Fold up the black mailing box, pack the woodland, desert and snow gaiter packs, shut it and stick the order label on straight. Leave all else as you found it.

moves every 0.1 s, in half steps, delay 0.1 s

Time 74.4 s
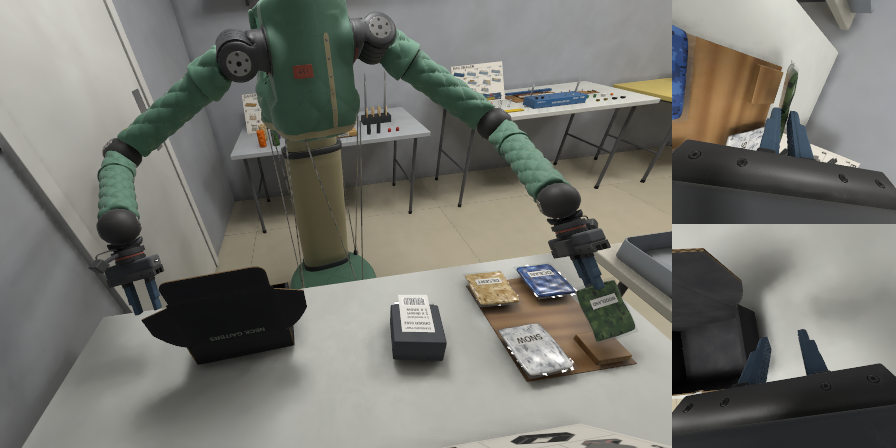C535 R371642371519586453403511480036e299589508 L640643372520567428518426436010e639598538

hold
hold
hold
L466462505500514500500
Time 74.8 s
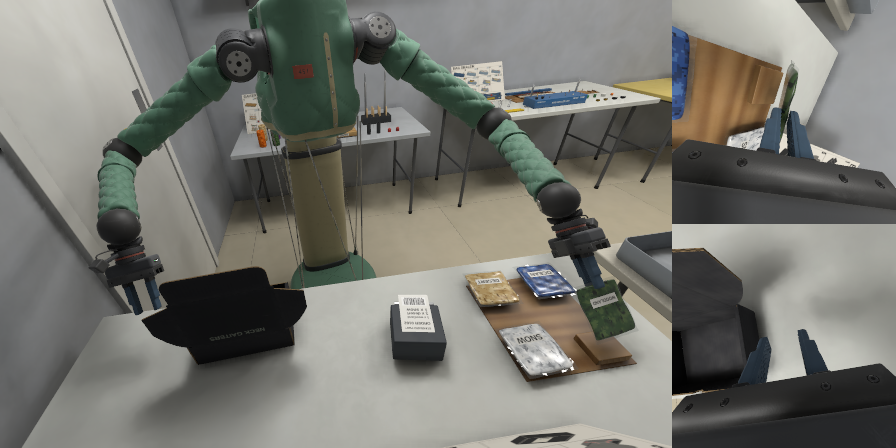C535 R371642371519586453403511480036e299589508 L640643373520567428518426436010e639598538

L433428509500528500500
L415416513500532500500e524460499
L406428515500534500500e520464495
L396448517500534500500e511478492
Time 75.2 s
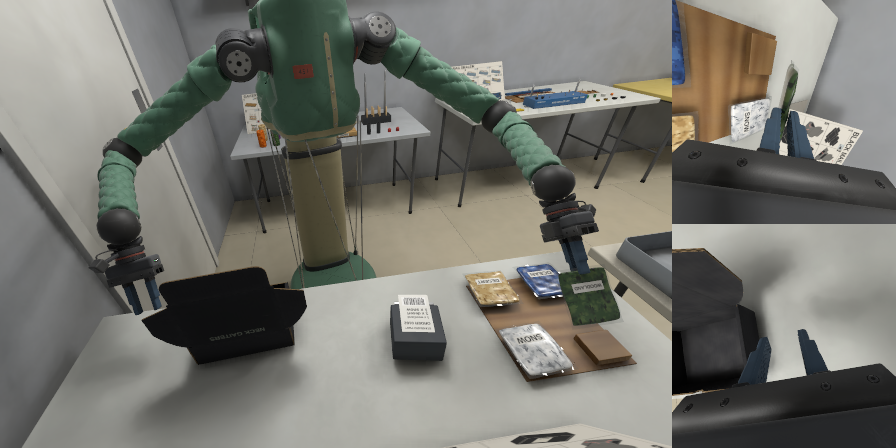C535 R371642372519586453403511480036e299588508 L626630374507567426506426433010e643592540

L388470519500534500500e503492489
L384490521501532501500e496502487
L382496522501532501500e493504484
L384500524500530500500e490508481
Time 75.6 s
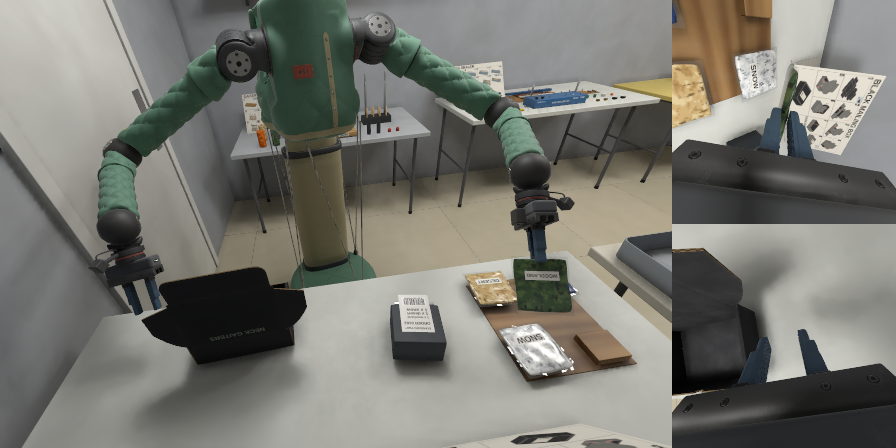C535 R371642371519586453403511480036e299589508 L605625378492567426491426433010e645589540

L382502525499530501500
L384502524499530501500
L388502522500530500500
L382502522501532501500e481510463
